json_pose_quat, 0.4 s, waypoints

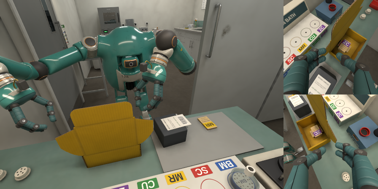R 618 -341 225, 27 50 -82, 89 -46 1, 23, tips 0 -21 145, 12 19 147, -12 19 147. L 626 -20 235, 35 -46 -82, -81 -58 -2, 26, tips 0 23 145, 12 -20 146, -12 -20 146. Base. Camera 1003 -90 504, -85 15 -51, 21 98 -5
{"right": {"position": [0.618, -0.341, 0.225], "rotation": [0.151, -0.815, -0.496, -0.260], "gripper": 0.023, "thumb": [0.000, -0.021, 0.145], "index": [0.012, 0.019, 0.147], "middle": [-0.012, 0.019, 0.147]}, "left": {"position": [0.626, -0.020, 0.235], "rotation": [0.131, 0.848, -0.437, 0.271], "gripper": 0.026, "thumb": [0.000, 0.023, 0.145], "index": [0.012, -0.020, 0.146], "middle": [-0.012, -0.020, 0.146]}, "base": [0.000, 0.000, 0.000]}

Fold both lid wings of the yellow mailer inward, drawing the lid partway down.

{"right": {"position": [0.648, -0.330, 0.234], "rotation": [0.167, -0.783, -0.546, -0.246], "gripper": 0.024, "index": [0.012, 0.020, 0.147], "middle": [-0.012, 0.020, 0.147]}, "left": {"position": [0.654, 0.012, 0.236], "rotation": [0.172, 0.784, -0.541, 0.251], "gripper": 0.023, "thumb": [0.000, 0.022, 0.145], "index": [0.012, -0.019, 0.146]}}
